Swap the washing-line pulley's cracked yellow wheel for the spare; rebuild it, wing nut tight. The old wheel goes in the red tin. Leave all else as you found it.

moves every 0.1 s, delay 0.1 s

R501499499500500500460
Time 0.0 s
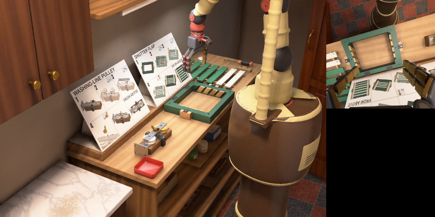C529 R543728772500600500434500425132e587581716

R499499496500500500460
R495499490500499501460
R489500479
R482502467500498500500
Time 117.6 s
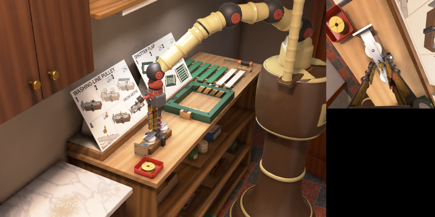C529 R494763680500600500438500578040e576640720

R502498501500461500500
R502497501500454500500
R502498501500451500500
R502498500500450501500
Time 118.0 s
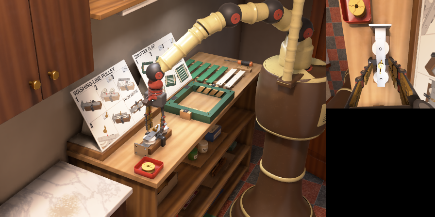C529 R494763680501600500404500529052e576640720

R502498501500450501500
R502497501500450500500
R502498501500451500500
R502498501500451500500
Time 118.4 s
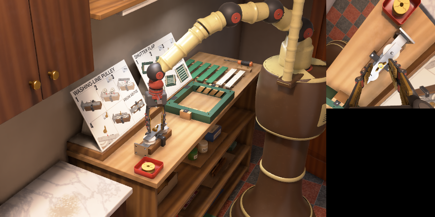C529 R494763681500600500410500456052e576639720

R502498501500450500500
R501498500500450500500
R501498500500450500500
R502498500500450500500
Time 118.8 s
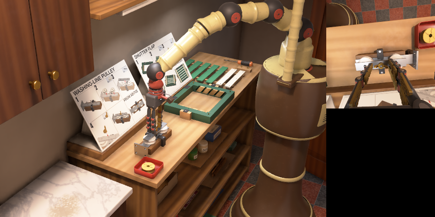C529 R494763681500600500463500407052e576639720

R502498500500451500500
R502498501500452500460
R501498501500458500460
R501498500500466501460
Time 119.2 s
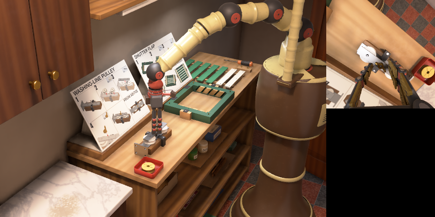C529 R494763681500600500534500406052e576639721

R502498500500479501500
R502497500500491500460
R502497500500497500461
hold
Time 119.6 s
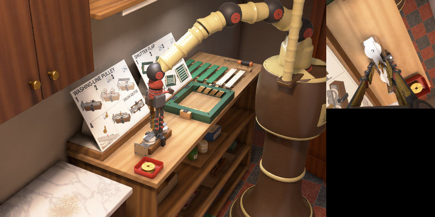C529 R493763681500600500558500418026e576639721

hold
hold
R502498501500515500500
R502498501500532500500
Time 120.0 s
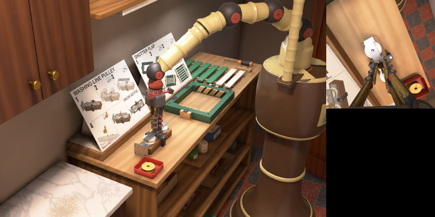C529 R493763681500600500556500417017e576639721

R502498501500544500500
R502498501500551500500
R502498501500555500500
R502498501500554500500
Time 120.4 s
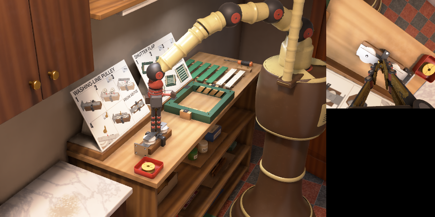C529 R494763681500600500491500400016e576639720

R503498501500548500500
R503498501500539500500
R503498501500530500500
R503498501500523500500
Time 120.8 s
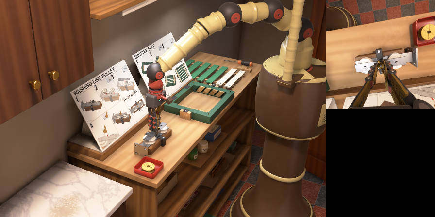C529 R494763680500600500432500426016e576639720

R503498501500520500500
R503498501500520500500
R503498501500520500500
R503498501500520500500
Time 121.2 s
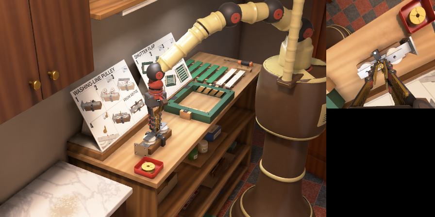C529 R494763680500600500413500451016e576639720

R503498501500520500500
R503498500500520500500
R503498501500520500500
R503498501500520500500
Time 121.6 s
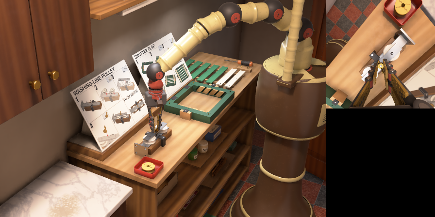C529 R494763680500600500403500478016e576639720

R503498501500520500500
R503498501500520500500
R503498501500516500500
R503498501500511500500
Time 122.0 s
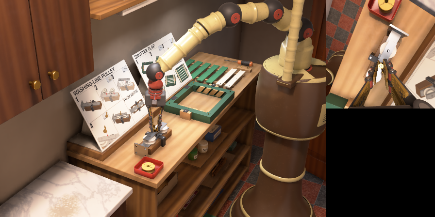C529 R493763680500600500400500504017e576639720

R503498501500496500500
hold
hold
R502498500
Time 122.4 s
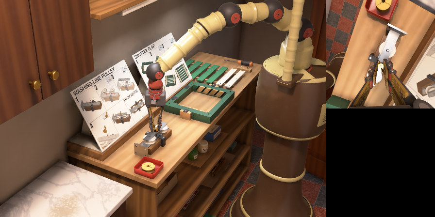C529 R494763680500600500400500503016e576639720

hold
R502498500500499500513
hold
R502494500500500500540
R502487500500500500540
R503475500500500501540
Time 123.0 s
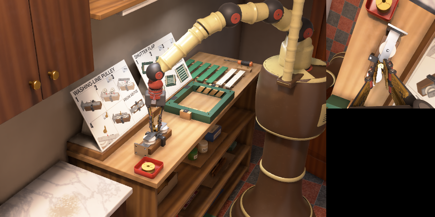C529 R494762680500600500400500503021e576638721

R504462499500500501540
R508452496500500500540
R515450492500499499539
R520456490
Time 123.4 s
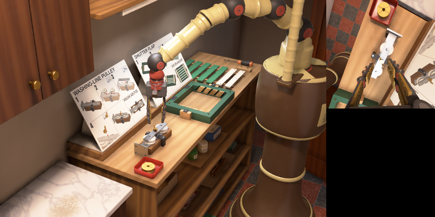C529 R496746679500600500400500503054e582625721

R520465489500500500500
R518476491
R513484494
R508490497
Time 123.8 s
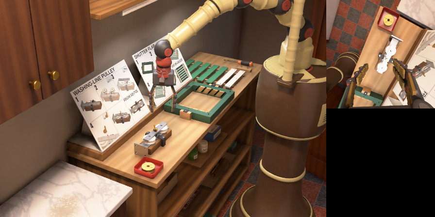C529 R503733675499600500400499502080e588616721

R505493498
R504495499
hold
hold
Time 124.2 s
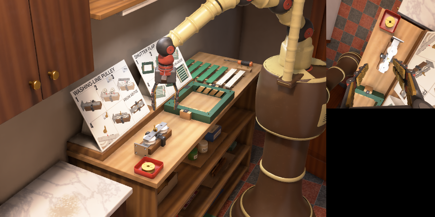C529 R504731674500600500400500502080e589615721

hold
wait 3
R502499500
hold
hold
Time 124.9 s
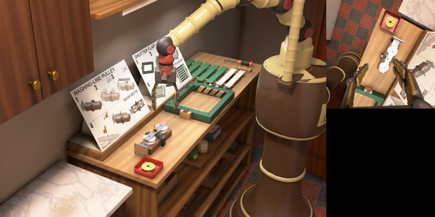C529 R505731674500600500400500502080e588615721

hold
hold
hold
hold
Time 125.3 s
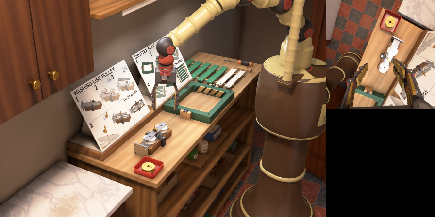C529 R505731674500600500400500502080e588615721

hold
hold
hold
hold
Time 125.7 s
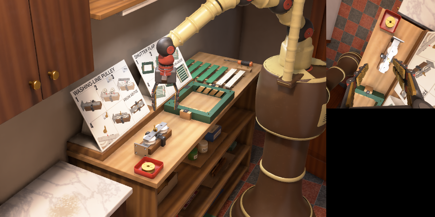C529 R505731674500600500400500502080e588615721

done
